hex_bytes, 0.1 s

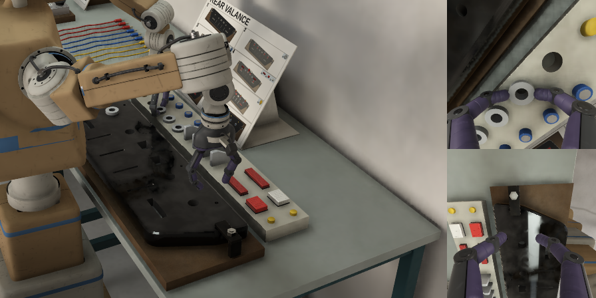R 8 873 1285, 0 100 0, -90 0 -43, 45, tips 0 -32 146, 0 30 146. L -153 1021 1860, 0 100 0, 26 0 97, 33, tips 0 26 130, 0 -25 130. Base. Camera 1031, 2 52 85, 100 -4 0

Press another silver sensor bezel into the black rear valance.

800800800800800800A338008008008008008008077CD77F7F37FD801D95800800800800800800800800800
